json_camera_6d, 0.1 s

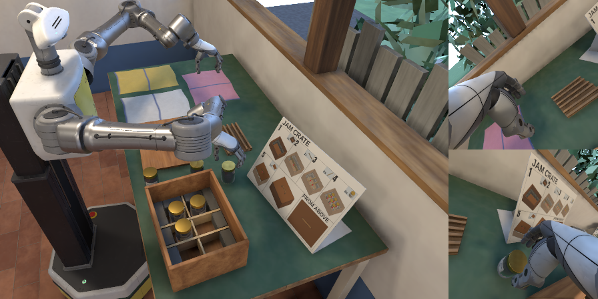R 16 39 1327, -2 74 68, 97 18 -17, 74, tips 11 6 134, 25 96 135, 6 96 135, -11 97 131. L -71 -354 1481, -2 73 68, -96 17 -22, 69, tips 12 -8 134, 25 -94 136, 6 -94 135, -11 -94 131. Base. Camera 1046, 2 -73 -68
{"right": {"position": [0.016, 0.039, 1.327], "rotation": [0.250, -0.651, 0.717, 0.968, 0.185, -0.170], "gripper": 0.074, "thumb": [0.011, 0.006, 0.134], "index": [0.025, 0.096, 0.135], "middle": [0.006, 0.096, 0.135], "ring": [-0.011, 0.097, 0.131]}, "left": {"position": [-0.071, -0.354, 1.481], "rotation": [0.280, 0.661, -0.696, -0.960, 0.175, -0.220], "gripper": 0.069, "thumb": [0.012, -0.008, 0.134], "index": [0.025, -0.094, 0.136], "middle": [0.006, -0.094, 0.135], "ring": [-0.011, -0.094, 0.131]}, "base": [0.000, 0.000, 0.000]}

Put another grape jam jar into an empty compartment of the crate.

{"right": {"position": [0.016, 0.054, 1.340], "rotation": [0.250, -0.653, 0.715, 0.968, 0.183, -0.171], "gripper": 0.075, "thumb": [0.012, 0.005, 0.134], "index": [0.025, 0.096, 0.135], "middle": [0.007, 0.096, 0.135], "ring": [-0.011, 0.097, 0.131]}, "left": {"position": [-0.071, -0.354, 1.482], "rotation": [0.280, 0.662, -0.695, -0.960, 0.174, -0.220], "gripper": 0.069, "thumb": [0.012, -0.007, 0.134], "index": [0.024, -0.094, 0.136], "middle": [0.006, -0.094, 0.135], "ring": [-0.011, -0.095, 0.131]}, "base": [0.000, 0.000, 0.000]}
